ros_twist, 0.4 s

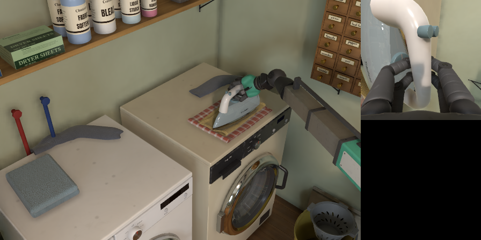R 943 -349 122, 82 4 -57, 57 2 82, 0, tips 18 -12 145, 18 -3 142, -18 4 145, -18 -5 145. Camera 73 839 1062, 57 -56 -60, -71 -70 -2

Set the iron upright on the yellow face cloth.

twist: {linear: {x: -0.005, y: 0.000, z: 0.002}, angular: {x: -0.01, y: -0.01, z: 0.01}}
gripper: {position: 0.000}
thumb: {thumb_x: 0.000, thumb_y: -0.071, thumb_z: 0.047}
index: {index_x: 0.000, index_y: 0.104, index_z: 0.078}
middle: {middle_x: 0.000, middle_y: 0.106, middle_z: 0.084}
ring: {ring_x: 0.000, ring_y: -0.106, ring_z: 0.082}
